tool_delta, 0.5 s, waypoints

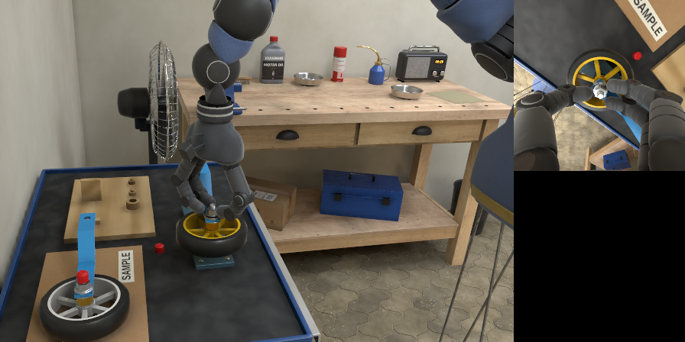R -56 440 814, 0 100 1, -81 0 58, 20, tips 0 -22 159, 15 20 160, -15 20 160. Camera 531, 2 40 92, 100 -5 0

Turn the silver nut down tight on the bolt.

R499501500500500501488t500507500i500495500m500495500
